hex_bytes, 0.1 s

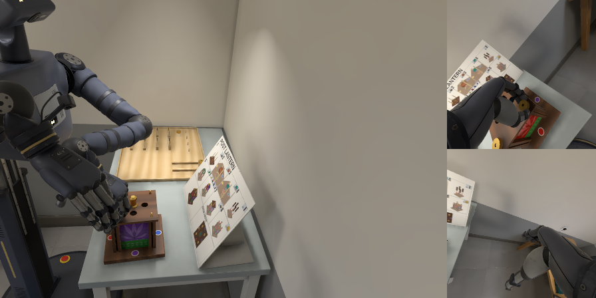R -211 400 417, 0 100 0, 96 0 -27, 96, tips 15 -12 123, 21 106 124, 4 106 125, -13 107 122, -28 104 102. L -260 644 661, 0 100 0, -99 0 17, 18, tips 15 -30 124, 24 -64 125, 6 -63 125, -10 -40 63, -21 -40 56. Base. Camera 817, 6 50 86, 99 -11 0

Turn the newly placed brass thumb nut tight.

8008008008008008000008008008008008008008008008008008008008008008008067FE7FF801801A0EF758008008008008008008008008008018007F0800800800800800800
